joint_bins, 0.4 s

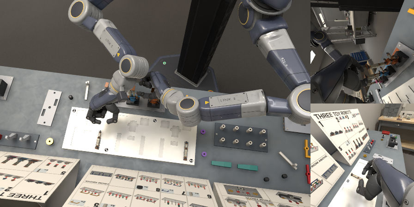R joints 11 62 -76 87 15 -94 129, 583 -4 115, 41 36 -84, 60 -80 -5, 8, tips 18 31 106, 18 63 108, 6 43 74, -10 41 66, -22 39 60. L joints 49 87 -107 98 -30 50 28, 412 22 137, 39 -69 -61, 87 50 -1, 12, tips 15 -28 124, 15 -66 125, 6 -44 74, -10 -40 64, -21 -39 59. Torso joints 595. Base. Camera 705 274 1006, -30 -19 -93, -60 80 2

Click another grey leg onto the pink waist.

94 139 135 55 149 123 104 22 128 128 128 128 128 128 128 128 128 128 128 128 128 128 128 129 129 129 129 128 128 128 32 128 128 128 128 128 128 128 128 128 128 128 129 128 128 128 129 128 128 128
